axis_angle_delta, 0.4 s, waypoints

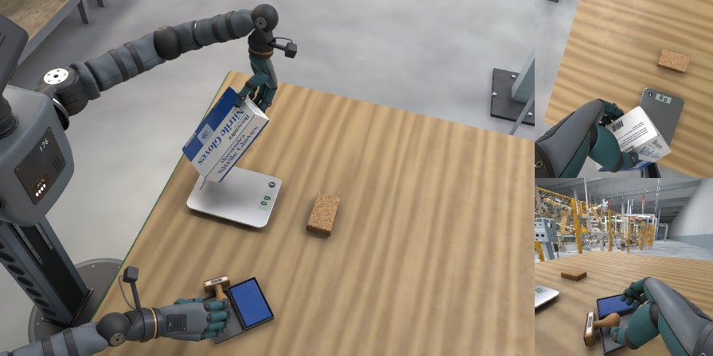R 516 -90 67, 19 66 -73, 95 6 31, 48, tips 15 15 124, 21 78 126, 4 78 125, -12 79 122, -28 81 109. L 447 362 218, -36 -66 -66, -44 -51 74, 60, tips 15 -11 125, 21 -85 126, 4 -85 125, -12 -85 122, -28 -89 109. Camera 745 -493 1101, -17 59 -79, 95 30 2

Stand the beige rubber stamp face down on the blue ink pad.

right position: 0.0 0.0 0.0; thumb: 0.0 0.0 0.0; index: 0.0 0.0 0.0; middle: 0.0 0.0 0.0; ring: 0.0 0.0 0.0; little: 0.0 -0.1 0.0
left position: -0.2 -0.9 -2.4; rotation: -0.57 0.40 0.72 17.8; gripper: 4.4; thumb: 0.0 -2.8 -0.5; index: 0.0 1.0 -0.1; middle: 0.1 1.2 -0.2; ring: 0.0 0.6 0.0; little: 0.0 0.0 0.0
